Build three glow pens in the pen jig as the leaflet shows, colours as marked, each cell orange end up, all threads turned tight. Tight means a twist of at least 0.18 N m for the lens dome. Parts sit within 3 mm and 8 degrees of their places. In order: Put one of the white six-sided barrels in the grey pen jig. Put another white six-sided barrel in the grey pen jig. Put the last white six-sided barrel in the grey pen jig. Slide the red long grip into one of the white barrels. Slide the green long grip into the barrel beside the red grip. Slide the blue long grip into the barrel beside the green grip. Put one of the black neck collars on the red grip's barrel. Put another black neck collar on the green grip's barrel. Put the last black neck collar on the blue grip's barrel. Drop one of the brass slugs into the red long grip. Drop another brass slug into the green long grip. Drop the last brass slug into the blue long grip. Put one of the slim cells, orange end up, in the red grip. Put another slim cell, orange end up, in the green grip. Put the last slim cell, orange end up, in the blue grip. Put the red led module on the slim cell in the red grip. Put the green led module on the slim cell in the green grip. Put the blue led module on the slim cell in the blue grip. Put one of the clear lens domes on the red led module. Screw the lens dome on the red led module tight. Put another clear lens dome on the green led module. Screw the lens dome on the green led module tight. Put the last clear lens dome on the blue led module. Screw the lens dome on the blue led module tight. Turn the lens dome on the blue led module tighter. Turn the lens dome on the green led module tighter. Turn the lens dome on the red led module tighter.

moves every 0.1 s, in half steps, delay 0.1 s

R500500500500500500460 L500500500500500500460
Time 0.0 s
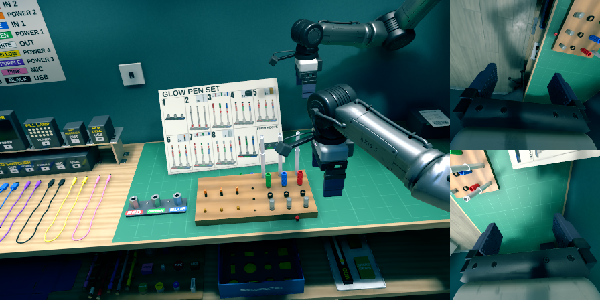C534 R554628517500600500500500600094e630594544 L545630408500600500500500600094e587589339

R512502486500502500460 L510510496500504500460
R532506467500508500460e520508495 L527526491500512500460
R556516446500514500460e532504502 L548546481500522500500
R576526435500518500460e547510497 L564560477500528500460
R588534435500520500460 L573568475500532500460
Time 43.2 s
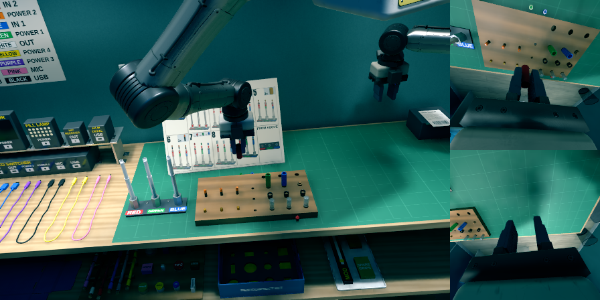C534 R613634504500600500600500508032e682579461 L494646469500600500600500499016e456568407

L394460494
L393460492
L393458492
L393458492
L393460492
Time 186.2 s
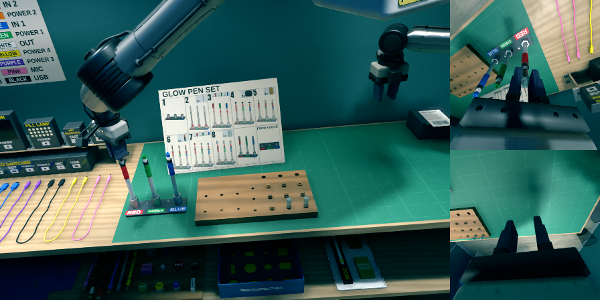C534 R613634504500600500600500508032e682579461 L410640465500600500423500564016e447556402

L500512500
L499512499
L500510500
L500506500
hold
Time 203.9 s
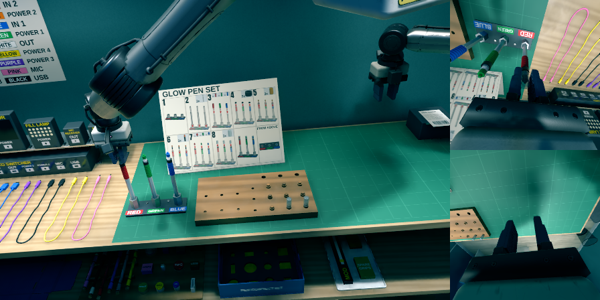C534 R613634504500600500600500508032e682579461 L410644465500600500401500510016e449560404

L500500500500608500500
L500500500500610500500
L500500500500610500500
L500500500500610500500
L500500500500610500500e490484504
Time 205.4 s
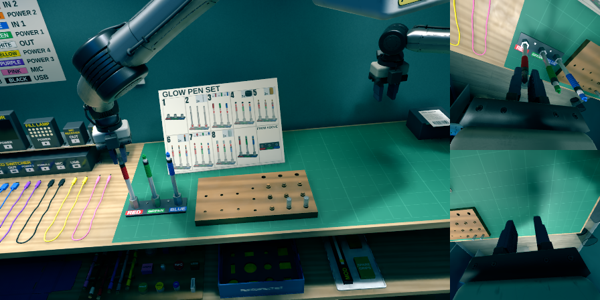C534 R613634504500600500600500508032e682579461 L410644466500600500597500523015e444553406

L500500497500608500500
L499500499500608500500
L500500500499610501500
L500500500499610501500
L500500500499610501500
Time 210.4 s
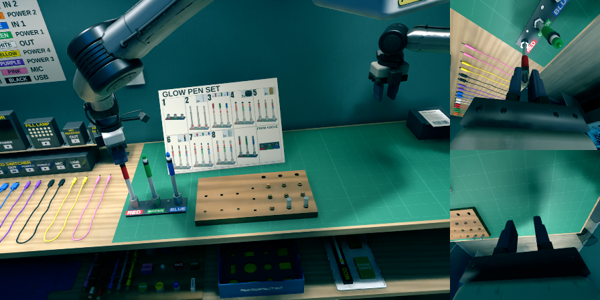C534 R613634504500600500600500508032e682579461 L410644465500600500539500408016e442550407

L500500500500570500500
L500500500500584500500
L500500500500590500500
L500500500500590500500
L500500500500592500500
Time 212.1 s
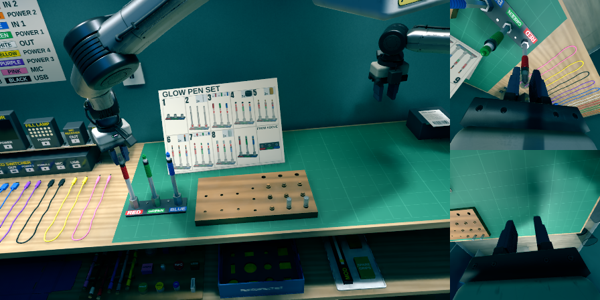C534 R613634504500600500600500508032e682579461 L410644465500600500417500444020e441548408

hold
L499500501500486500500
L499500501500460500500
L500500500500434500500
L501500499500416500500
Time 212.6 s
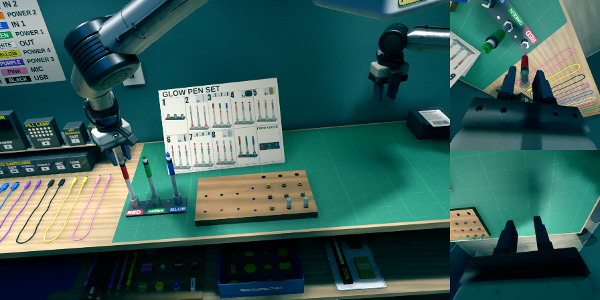C534 R613634504500600500600500508032e682579461 L410644466500600500424500435033e441548408

L500500500500404500500
L499500501500400500500
L500500500500398500500
L501500499500398500500e500500500
L500500500500400500500
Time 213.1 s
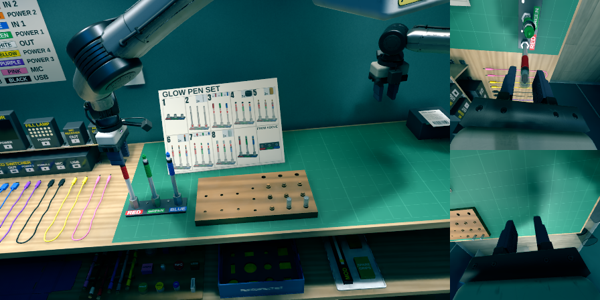C534 R613634504500600500600500508032e682579461 L410645465500600500497500400033e442550407

L497500500500400500500
L500500500500406500500
L501500499500420500500
L501486501500444500500
L501460499500472500500
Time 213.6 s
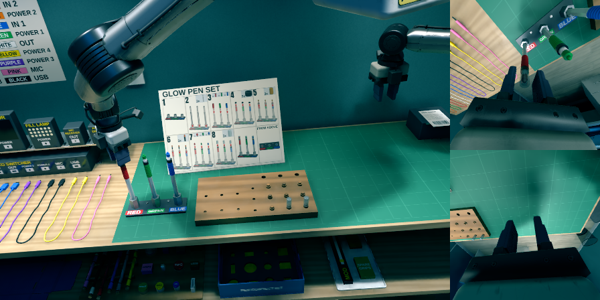C534 R613634504500600500600500508032e682579461 L410644465500600500572500431033e443551407

L520448486500486500500
L554460467500482500500
L586484451499476499500
L599496444500472497500
L601504447501470499500
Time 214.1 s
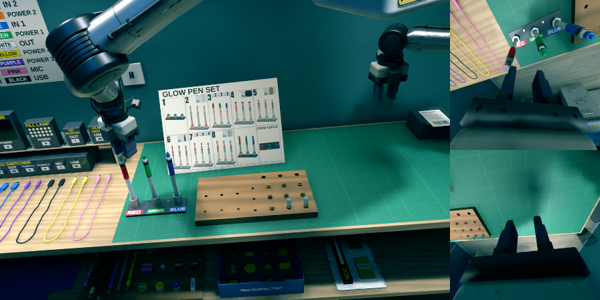C534 R613634504500600500600500508032e682579461 L420636459499600500586500449033e440543395

L604510453500468500500
L608520465499468499500
L608528479500468497500
L608534491501468499500e517532498
L608538496500468500500
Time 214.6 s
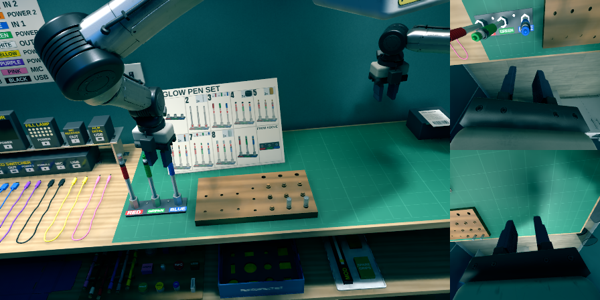C534 R613634504500600500600500508032e682579461 L446639449500600500597500474033e442542385

L606540501500468500500
L608542499499468499500
L608542499500468500500
L607540502500470500500
L606540501500470500500
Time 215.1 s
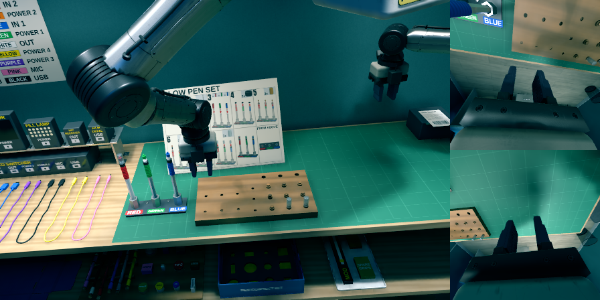C534 R613634504500600500600500508032e682579461 L474649448500600500600500503033e450556385

L606540501500470500500
L605540499500468500500
L606540501500468500500
L605540499500470500500
L608540499501470499500e578556506
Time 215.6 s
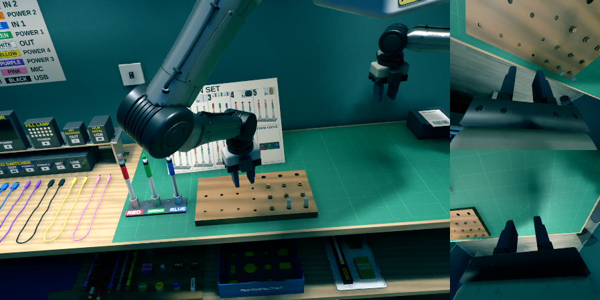C534 R613634504500600500600500508032e682579461 L498659447500600500596500527033e466573386

L605540499500470500500e579552507
L605540502500470500500
L588540502500476500500
L557542498500484500500
L521534499500492500500
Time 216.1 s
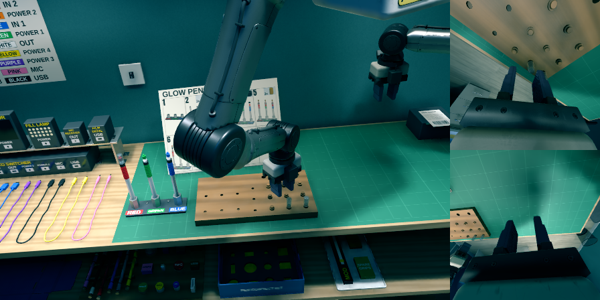C534 R613634504500600500600500508032e682579461 L528670447500600500585500553033e487586387

L506518500
hold
hold
hold
L497516500
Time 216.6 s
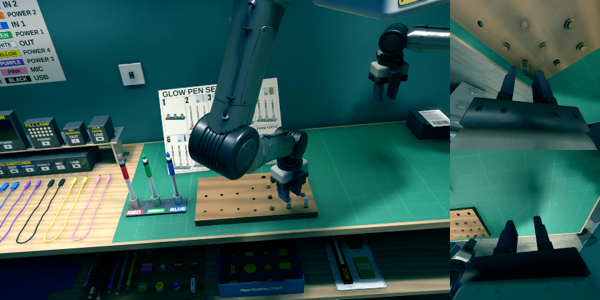C534 R613634504500600500600500508032e682579461 L531675447500600500583500556033e491588388

L497532500
L500538500
L500532500
L500518500
hold
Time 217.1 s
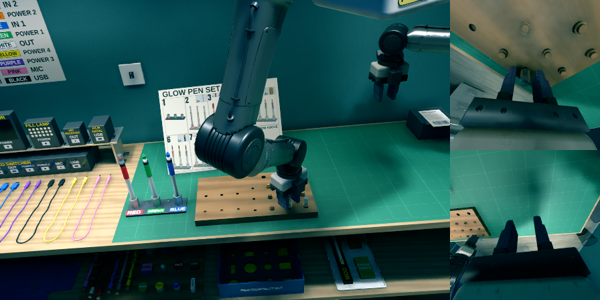C534 R613634504500600500600500508032e682579461 L530682447500600500583500556033e494589390

hold
L500500500500500500479
hold
hold
hold
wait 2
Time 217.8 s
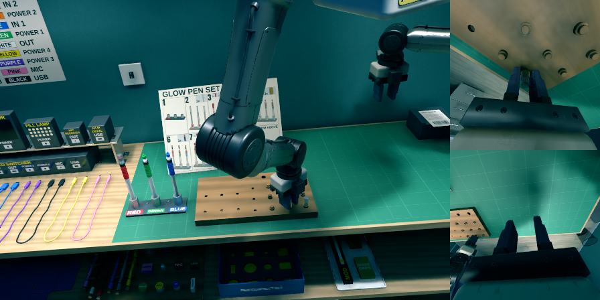C534 R613634504500600500600500508032e682579461 L530682447500600500583500556016e494589390

L499496499
L493476501500496500495
L483454502500490500500
L460446505500480500500e464482479
L442452509500468500500
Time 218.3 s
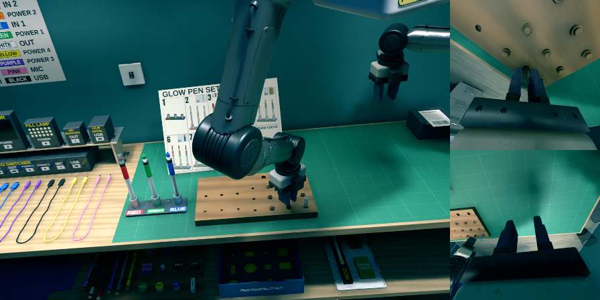C534 R613634504500600500600500508032e682579461 L529678447500600500581500559016e492588388

L428456514500462500500
L428458511500462500500
L428458511500462500500
L428458511500462500500
L429458513500462500500
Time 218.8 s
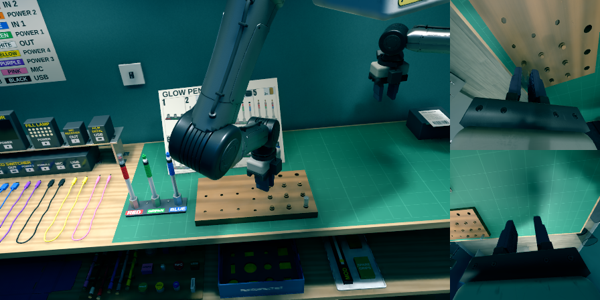C534 R613634504500600500600500508032e682579461 L512666450500600500559500581016e483583383

L428458511500462500500
L428460511500462500500e470478492
L428460511499462501500e470480495
L428458514499460501500
L429458513500462500500
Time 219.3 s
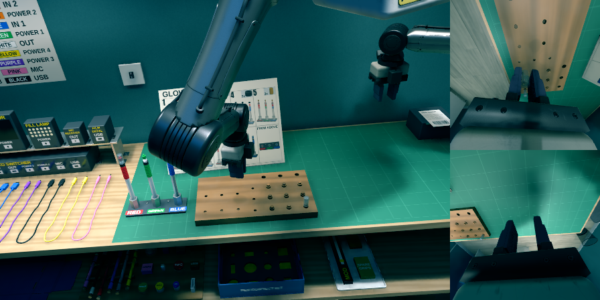C534 R613634504500600500600500508032e682579461 L493655453500600500528500596016e476577380

L428458511500462500500
L428458511501462501500
L429458513501462501500
L429458513500462500500
L428458511500462500500
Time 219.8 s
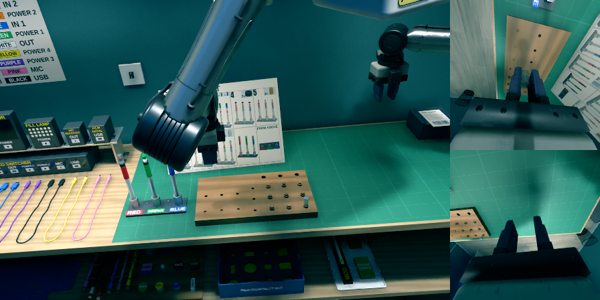C534 R613634504500600500600500508032e682579461 L475644457500600500494500600016e470573379

L428458511500462500500
L428460511500462500500
L426466513500462500500e480488514
L425474514500462500500
L421482513499462501500
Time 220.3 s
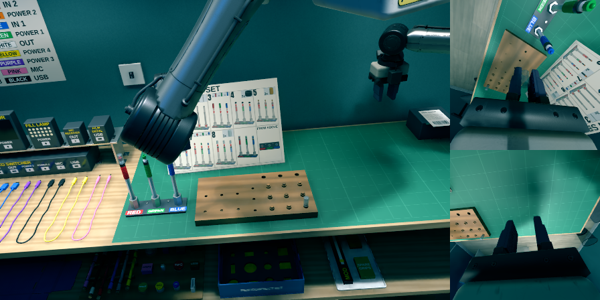C534 R613634504500600500600500508032e682579461 L458634460500600500464500593016e466571381

L421490513499462501500
L419496514500462500500
L419500514500462500500
L422504511501464501500
L445520509500474503500
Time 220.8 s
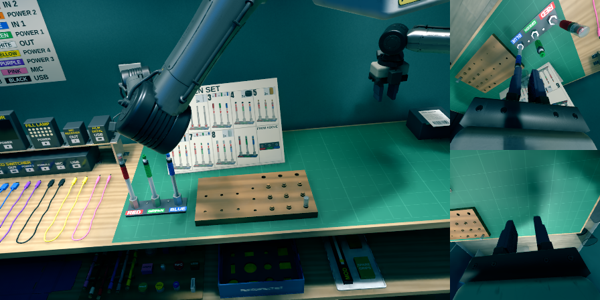C534 R613634504500600500600500508032e682578461 L436631464501600500432500574016e463571388

L469534505499486501500
L490528501
hold
L500500500501500501500
hold
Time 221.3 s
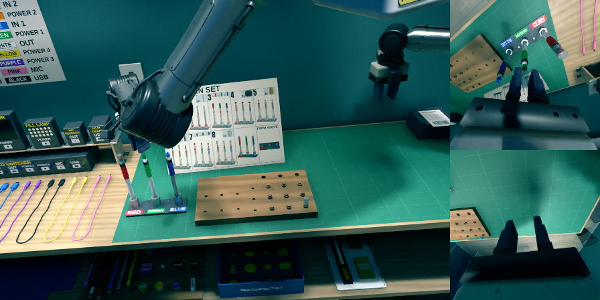C534 R613634504500600500600500508032e682578461 L428636465500600500423500564016e463572394

hold
hold
L501504499
L503508500
L503512500
L501512501
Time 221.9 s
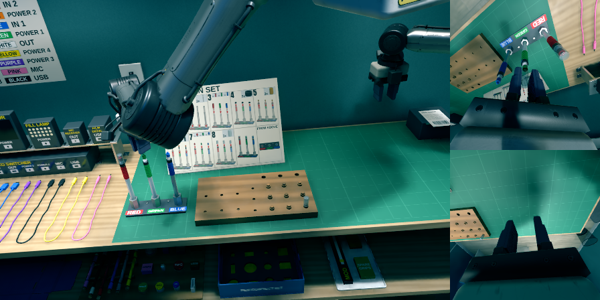C534 R613634504500600500600500508032e682579461 L428637465500600500423500564016e463573394

L500512500
L499512499
L499512499
L500512500
L500512500
